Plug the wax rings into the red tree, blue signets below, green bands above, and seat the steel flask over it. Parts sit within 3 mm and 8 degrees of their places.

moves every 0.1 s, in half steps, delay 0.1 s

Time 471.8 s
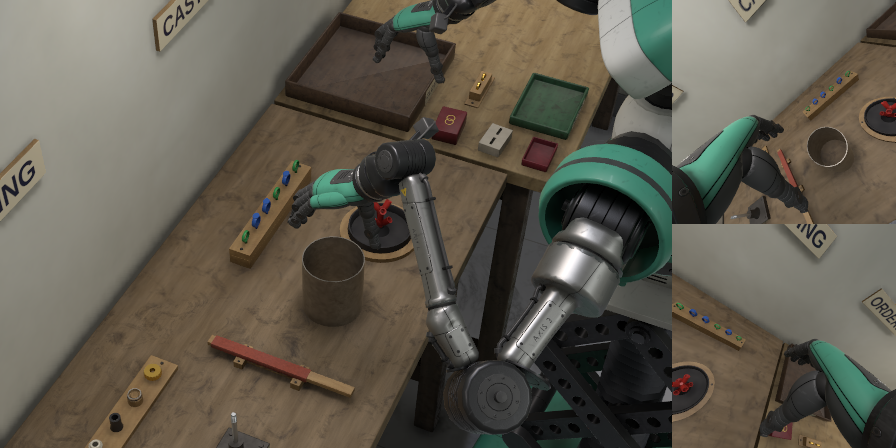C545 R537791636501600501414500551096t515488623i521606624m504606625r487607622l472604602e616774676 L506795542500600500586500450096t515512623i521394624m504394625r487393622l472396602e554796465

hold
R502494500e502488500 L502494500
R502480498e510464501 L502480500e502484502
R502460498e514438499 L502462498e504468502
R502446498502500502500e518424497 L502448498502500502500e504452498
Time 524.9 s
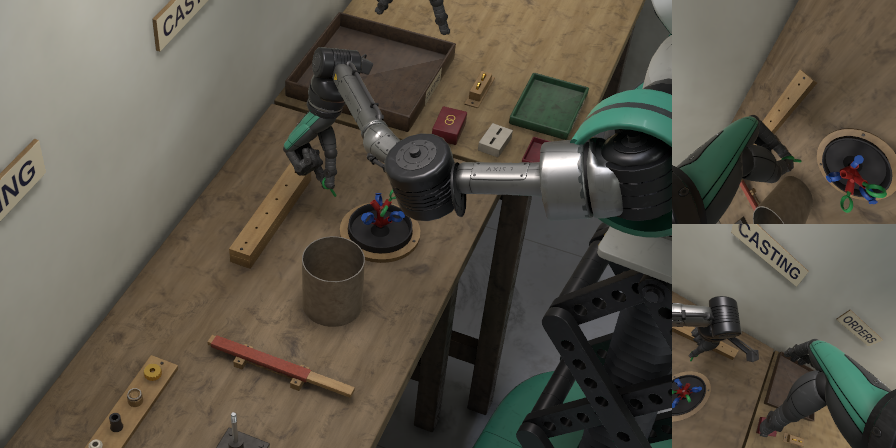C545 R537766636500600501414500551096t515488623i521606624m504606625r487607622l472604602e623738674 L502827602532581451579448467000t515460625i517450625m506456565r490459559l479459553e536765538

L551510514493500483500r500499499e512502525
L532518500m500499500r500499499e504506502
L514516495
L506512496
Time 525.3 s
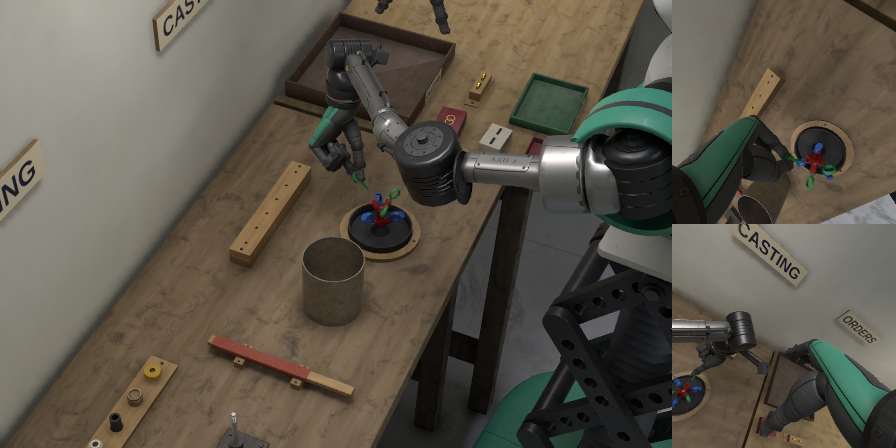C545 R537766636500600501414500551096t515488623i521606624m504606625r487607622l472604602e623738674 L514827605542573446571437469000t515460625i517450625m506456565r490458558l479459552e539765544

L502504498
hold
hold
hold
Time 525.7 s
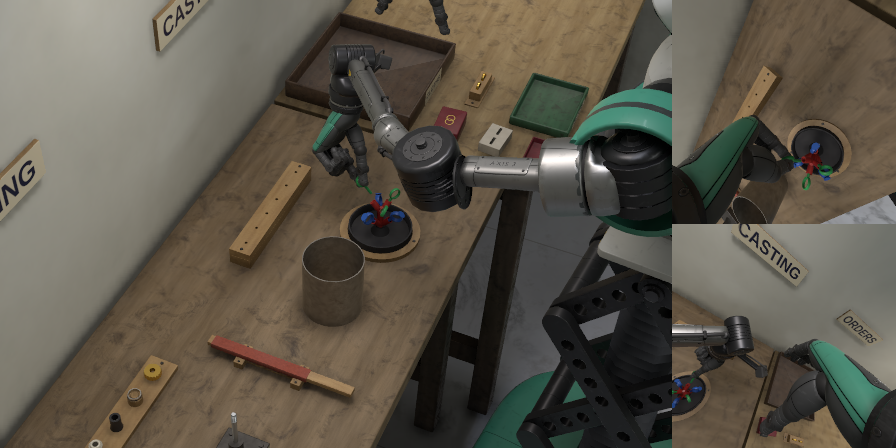C545 R537766636500600501414500551096t515488623i521606624m504606625r487607622l472604602e623738674 L515829605542573446571437469000t515460625i517450625m506455565r490458557l479459552e539766543

hold
L502502498
L502506496502500502500
L504510494502500504500
L504510494502498504500
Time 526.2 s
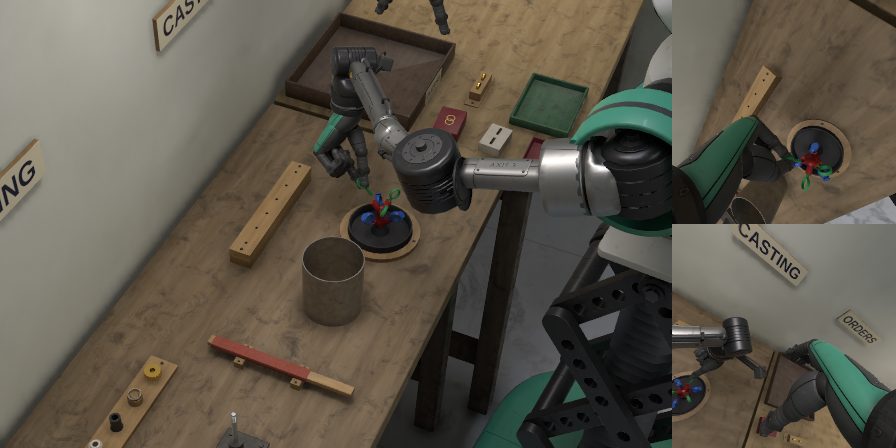C545 R537766636500600501414500551096t515488623i521606624m504606625r487607622l472604602e623738674 L515830604541574447572438469000t515460625i517450625m506455565r490458557l479459552e538767542

L502510494
L502510494
L504510496
L506508496
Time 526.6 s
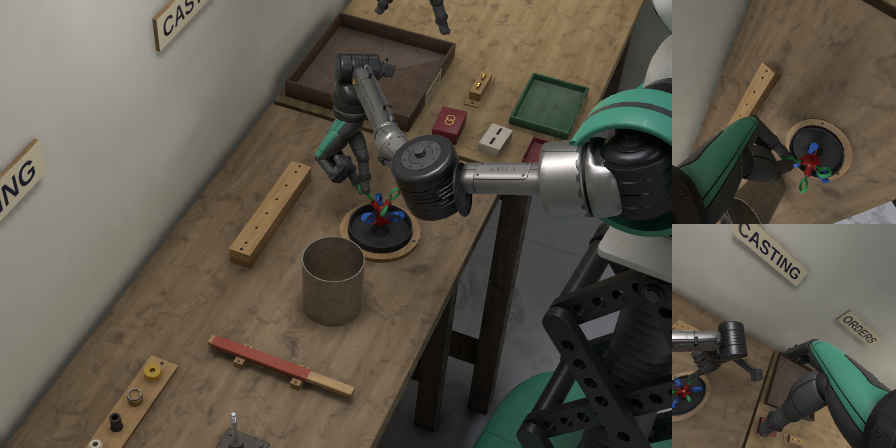C545 R537766636500600501414500551096t515488623i521606624m504606625r487607622l472604602e623738674 L516832603540575448573439469000t515460625i517450625m506455565r490458557l479459552e538768540

L508508497
L508508497
L506506498
L506506498
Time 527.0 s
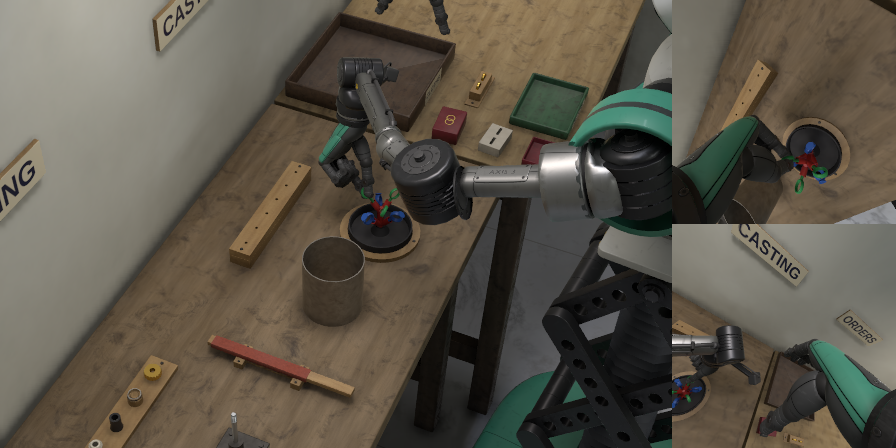C545 R537766636500600501414500551096t515488623i521606624m504606625r487607622l472604602e623738674 L517834603540575448573439469000t515460625i517450625m506455565r490458557l479459552e538769539

hold
L502502498
hold
hold
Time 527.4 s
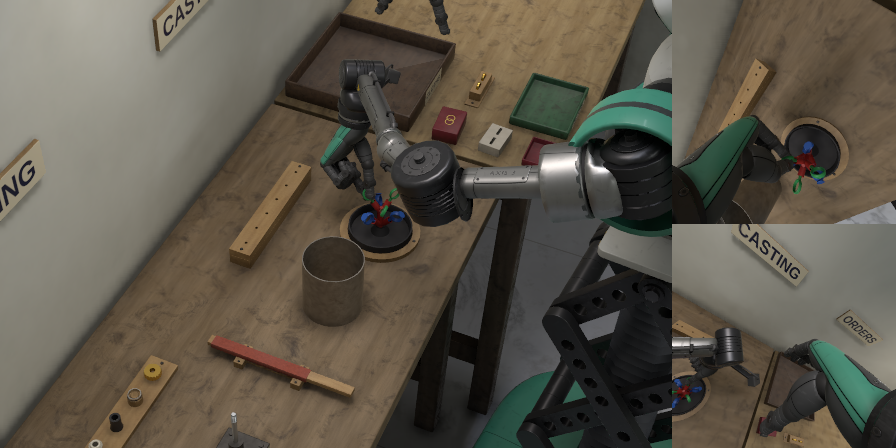C545 R537766636500600501414500551096t515488623i521606624m504606625r487607622l472604602e623738674 L518835603540575448573439469000t515460625i517450625m506455565r490458557l479459552e538770539

Lt501492498i501507498m500501501r500500501
Lt501496499i501502499m500501505r500500502l500501503
Lt500501500i499497501m500500506r500503504
Lt501505500i499491501m500500506r500502506
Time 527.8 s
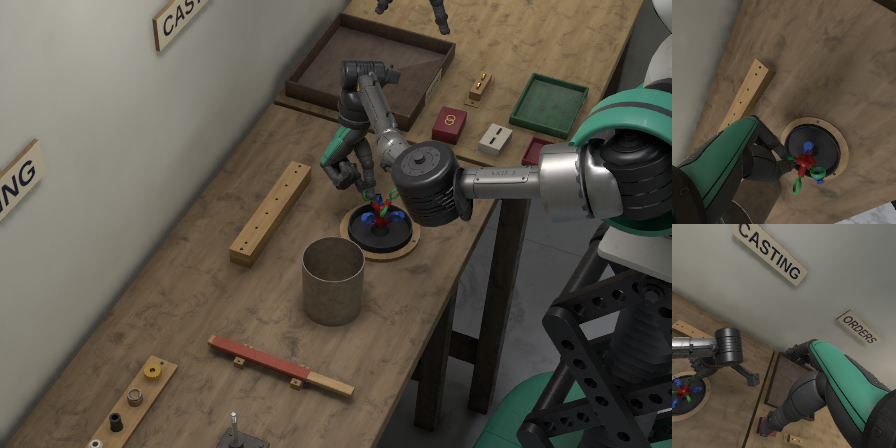C545 R537766636500600501414500551096t515488623i521606624m504606625r487607622l472604602e623738674 L518835602540575448573439469000t514462625i517451625m506456568r490458559l478460554e538770539

Lt501510499i498485501m500500505r500501505l500500502
Li498486500
Lt500505500i499492499r500500502l500500502
Lr500500502
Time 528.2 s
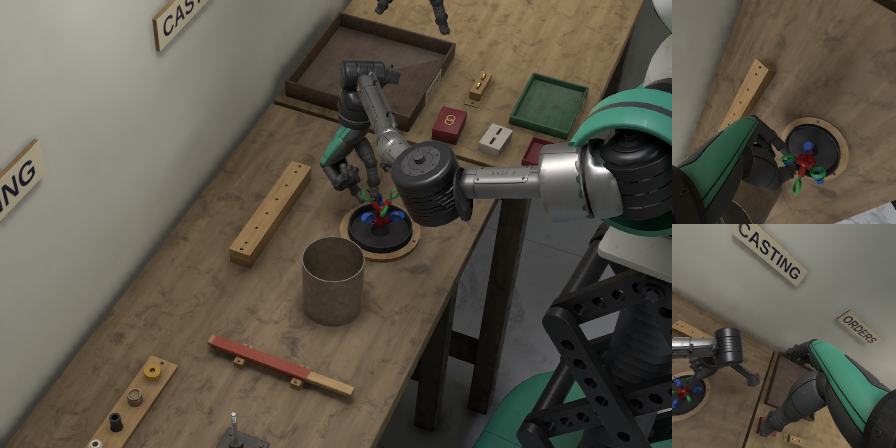C545 R537766636500600501414500551096t515488623i521606624m504606625r487607622l472604602e623738674 L518835602540575448573439469009t515471624i515438626m506456574r490460564l478460556e538770539

Ll500500502
hold
Ll501500501
L494488506
L481470513l501501501
L475446512504508500500
